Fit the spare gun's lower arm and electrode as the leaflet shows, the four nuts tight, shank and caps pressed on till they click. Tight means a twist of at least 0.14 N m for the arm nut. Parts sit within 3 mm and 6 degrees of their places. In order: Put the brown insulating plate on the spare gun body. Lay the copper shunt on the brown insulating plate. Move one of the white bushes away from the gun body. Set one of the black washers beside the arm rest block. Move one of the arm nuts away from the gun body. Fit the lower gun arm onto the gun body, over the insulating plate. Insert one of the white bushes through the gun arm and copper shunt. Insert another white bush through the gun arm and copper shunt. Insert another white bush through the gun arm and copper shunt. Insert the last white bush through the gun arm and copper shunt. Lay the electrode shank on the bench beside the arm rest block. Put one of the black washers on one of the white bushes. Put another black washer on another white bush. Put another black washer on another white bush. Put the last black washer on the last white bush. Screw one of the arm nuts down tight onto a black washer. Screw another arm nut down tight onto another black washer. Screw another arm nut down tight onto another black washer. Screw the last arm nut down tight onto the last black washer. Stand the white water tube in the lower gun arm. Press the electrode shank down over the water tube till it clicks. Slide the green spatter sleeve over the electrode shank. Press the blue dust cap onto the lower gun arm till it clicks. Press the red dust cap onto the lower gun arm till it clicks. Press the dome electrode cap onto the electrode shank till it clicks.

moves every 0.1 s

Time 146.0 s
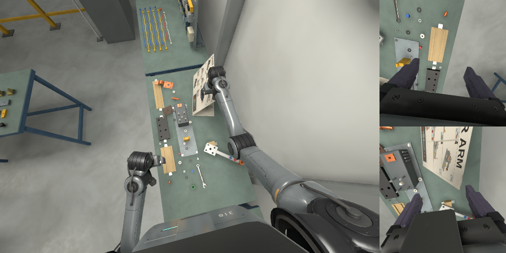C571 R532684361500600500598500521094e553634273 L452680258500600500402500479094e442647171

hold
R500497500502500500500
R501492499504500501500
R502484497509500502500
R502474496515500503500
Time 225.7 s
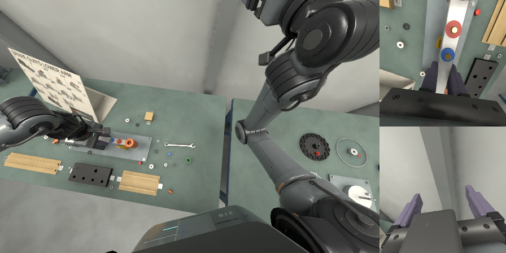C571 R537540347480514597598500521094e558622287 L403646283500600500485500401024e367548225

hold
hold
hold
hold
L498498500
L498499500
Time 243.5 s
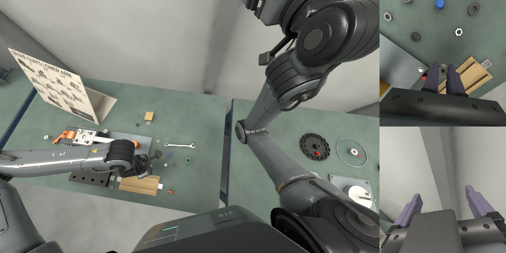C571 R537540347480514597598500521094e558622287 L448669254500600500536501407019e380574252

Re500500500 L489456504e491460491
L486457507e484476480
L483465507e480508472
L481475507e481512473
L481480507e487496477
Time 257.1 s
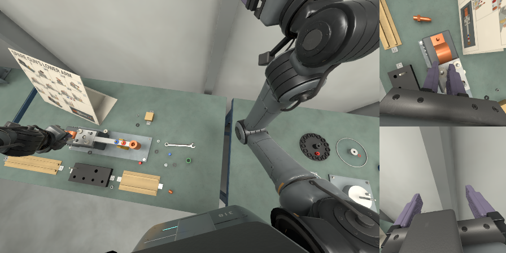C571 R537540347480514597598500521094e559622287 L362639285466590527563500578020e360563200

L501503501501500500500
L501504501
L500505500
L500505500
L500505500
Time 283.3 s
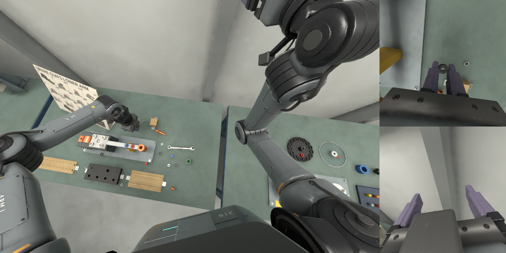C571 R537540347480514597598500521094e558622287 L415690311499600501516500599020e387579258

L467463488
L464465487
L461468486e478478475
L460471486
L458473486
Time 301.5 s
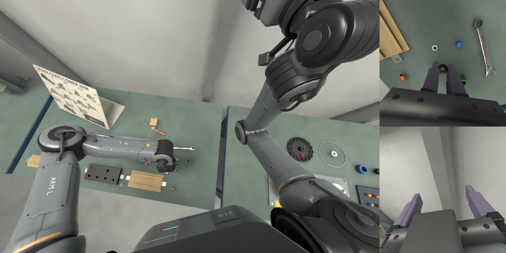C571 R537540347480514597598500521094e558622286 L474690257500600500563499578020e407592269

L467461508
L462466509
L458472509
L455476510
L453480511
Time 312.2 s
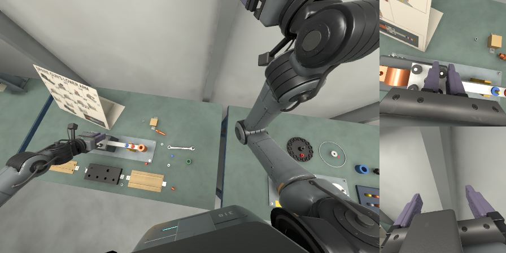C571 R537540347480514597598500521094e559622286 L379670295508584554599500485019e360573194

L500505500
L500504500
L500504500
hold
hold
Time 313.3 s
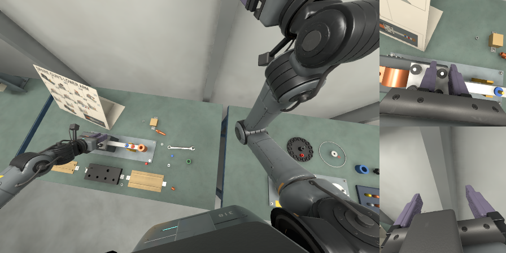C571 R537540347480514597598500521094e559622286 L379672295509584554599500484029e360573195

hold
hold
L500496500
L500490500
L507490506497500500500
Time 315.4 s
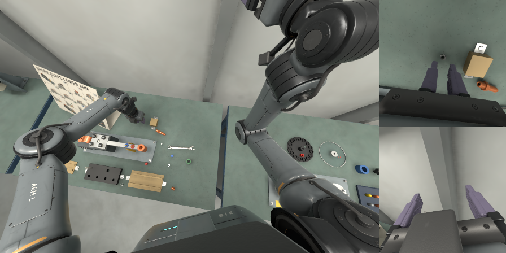C571 R537540347480514597598500521094e558622287 L420698325500600500599500484024e401590266

L500503504500499500500
L500508508
L501515508500499500500
L501518506
L500515503
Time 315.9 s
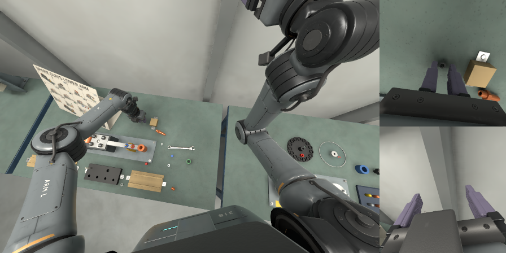C571 R537540347480514597598500521094e559622287 L420704328500600500599500485024e407594268

L500510501
hold
hold
L499500500500499500476
hold
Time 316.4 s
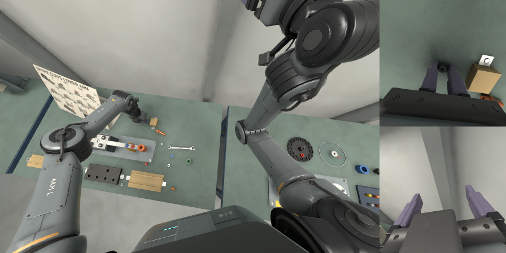C571 R537540347480514597598500521094e558622287 L420706329500600500599500486024e409596268

L500500500500500500500
hold
hold
hold
hold
hold
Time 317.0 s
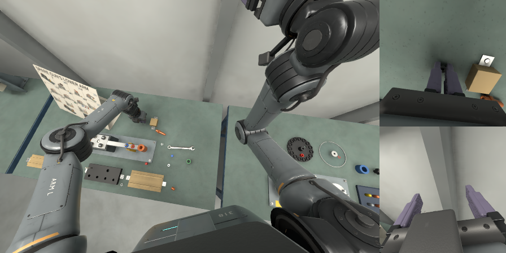C571 R537540347480514597598500521094e558622287 L420706329500600500599500486012e409596268

L500494499500498500500
L498486498500494500500
L491480495500482500500
L485477491500469500500
L482477489500461500500e472490484
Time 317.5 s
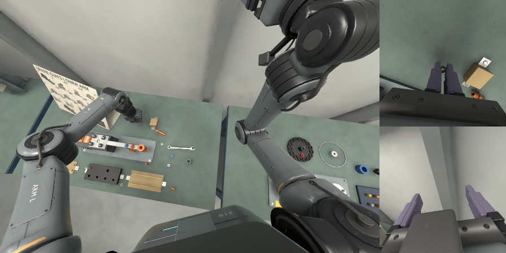C571 R537540347480514597598500521094e558622287 L415697326500600501598500520012e400592265

L482479488500457500500e475492485
L482480488500456500500
L481481488499457499500
L481483488499457499500
L481484488500456500500
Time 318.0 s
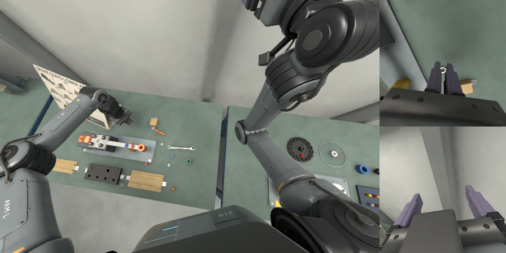C571 R537540347480514597598500521094e558622286 L405687319500600500551500586012e388589255

L482484487500456500500
L481484487500456500500
L481485488499456500500e486493485
L481486488499456500500e487489488
L481486489500457500500e487486488
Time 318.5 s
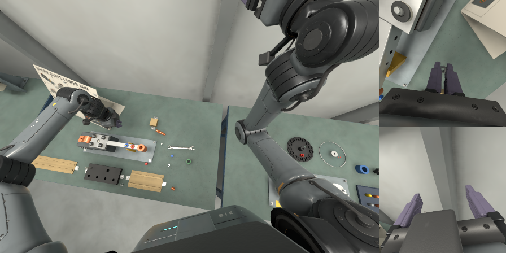C571 R537540347480514597598500521094e558622287 L394678313500600500470500595012e379586246

L481486488500457500500e487486487
L481487488500456500500e488486487
L482487488500456499500e489487488
L482487488500456499500e489488485
L481489487500456500500e490491486
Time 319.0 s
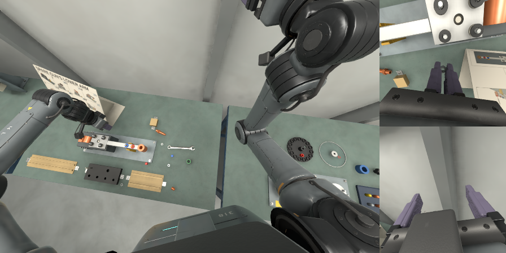C571 R537540347480514597598500521094e558622287 L384671306500600501409500542012e372579239

L481489488500456500500e491490486
L481489488500457500500e492492487
L481490488499457500500e493491486
L482492488499456499500e494492488
L481492488500456500500e494497486
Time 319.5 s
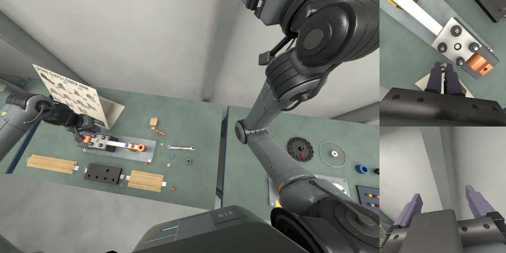C571 R537540347480514597598500521094e558622287 L373665299500600500408500460012e367575231

L481495488500457500500e494499486
L482501488500459500500e495500488
L484504491500463500500
L490509494500477500500
L497512497500491500500
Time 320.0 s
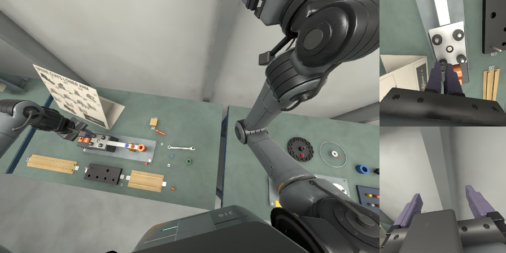C571 R537540347480514597598500521094e558621287 L366667295500600500447500415012e365575226

L500507499
L500502500
hold
hold
hold
L500502501
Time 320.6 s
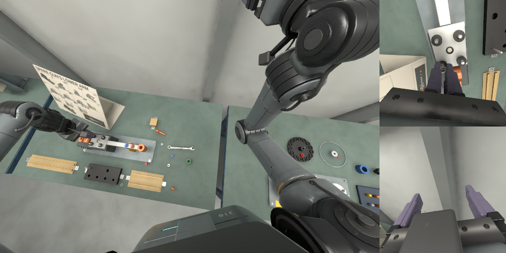C571 R537540347480514597598500521094e558622287 L366669294500600500448500415012e365576226

L499503501500500501500
L500504500
L500504500
L500504500
L500504500
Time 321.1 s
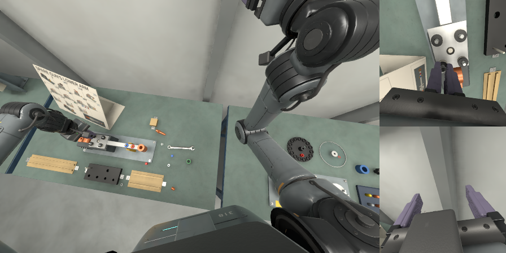C571 R537540347480514597598500521094e558622287 L366671295499600500448500415012e366577226

hold
hold
L500500500500524500500
L500500500500549500500
L500500500500557500500
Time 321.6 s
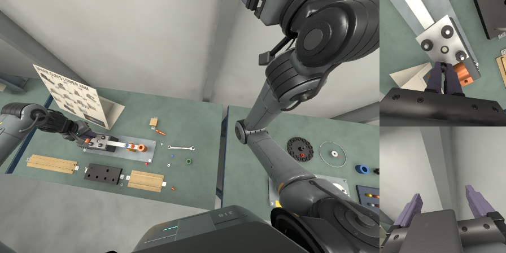C571 R537540347480514597598500521094e558622287 L366671295499600500415500448012e366576226

L500500500500557500500e500494501
L500500500499558500500
L500500500499558501500
L500500500500558501500e500492501
L500500500500558501500
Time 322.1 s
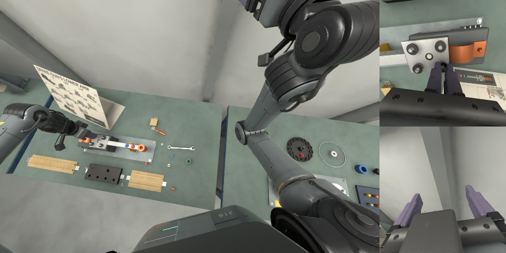C571 R537540347480514597598500521094e559622286 L366672295499600501415499552012e366574227

L500500500499558501500
L500500500499558501500
L500500500499558500500
L500501500499558500500e501492504
L500501500500558500500
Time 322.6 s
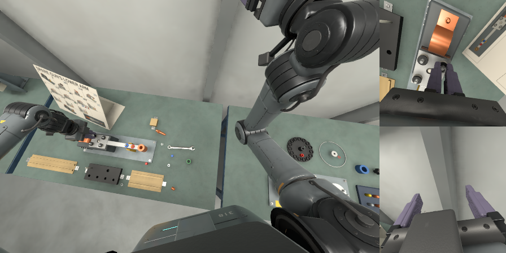C571 R537540347480514597598500521094e559621286 L366671295499600500509500600012e366570228

L500500500500558500500
L500501500500558501500
L500501500500558500500
L500501500499558500500e502492505
L500501500499558501500
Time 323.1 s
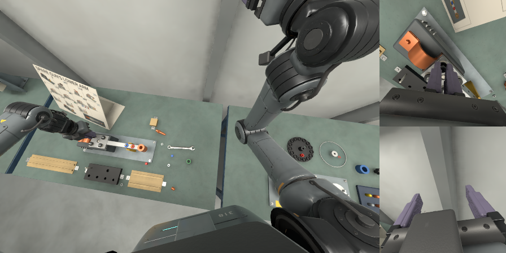C571 R537540347480514597598500521094e558622287 L366671295499600500593500537012e366567230

L500501500500558500500
L500501500500558500500
L500501500499558501500e501498503
L500501500499558501500e500502501
L500501500499558500500
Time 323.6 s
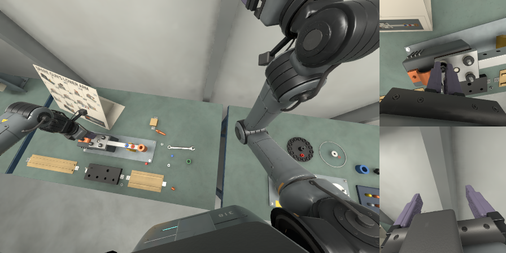C571 R537540347480514597598500521094e558622287 L366671295499600500575501434012e367565230

L500501500500554500510
L500500500500534500507
L500500500500512500500
hold
L499500500500496500500
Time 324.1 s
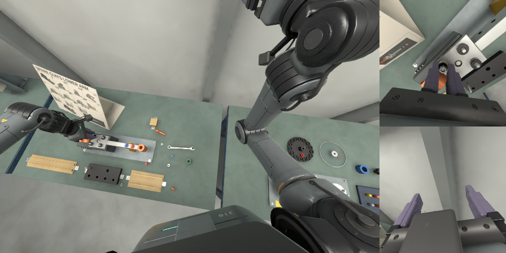C571 R537540347480514597598500521094e558621287 L366671295499600501542501409019e367564231

L500500500500476500500
L500500500500454500500
L500500500500444500500
L500500500500443500500
L500500500501443500500
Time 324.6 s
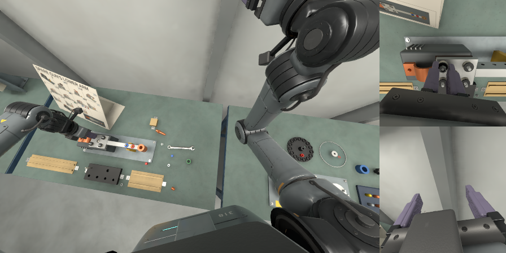C571 R537540347480514597598500521094e558621287 L366671295499600500597501476019e366567230

L500500500501442500500e499505496
L500500500500442499500
L500500501500443499500
L500501500500443500500
L500500499500443500500
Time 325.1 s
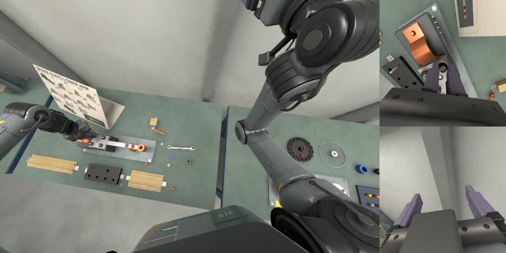C571 R537540347480514597598500521094e558622287 L366672295500600500565500576019e366571228

L500500500501443500500e499503498
L500500500500443500500
L500500500500443500500
L500501500500443500500
L500500500500443500500
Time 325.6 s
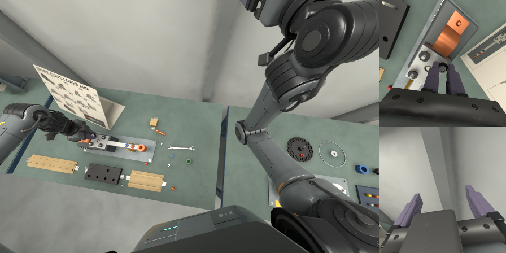C571 R537540347480514597598500521094e559622286 L366672295500600500464500593019e366575227

L500500500500442500500
L500500500500442500500e500502500
L500500500500443500500
L500499500501443500500
L500500500501443500500
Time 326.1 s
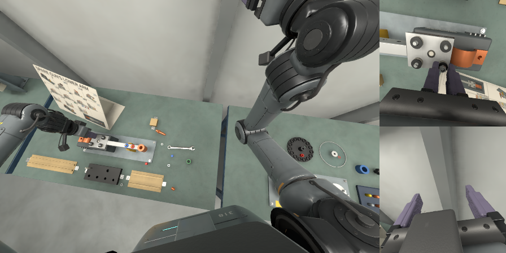C571 R537540347480514597598500521094e558622287 L365671295499600501401499510019e366577226

L500500500500443500500
L500500500500443499500
L500500500501443500500e500503500
L500501500500447500481
L500500500500467500500
